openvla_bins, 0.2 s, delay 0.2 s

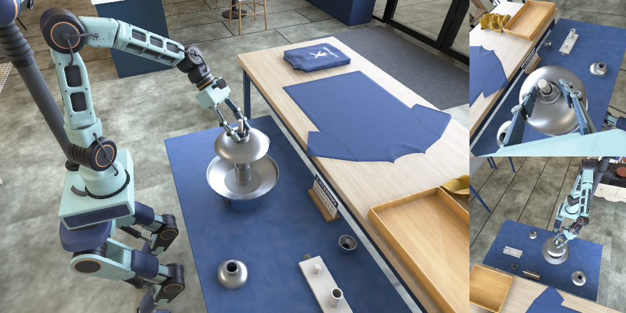R 16 -88 1055, 57 77 28, -52 60 -61, 57. Base. Camera 991, -4 -73 -68

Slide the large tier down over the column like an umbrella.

129 140 139 128 128 128 97 128 128 128
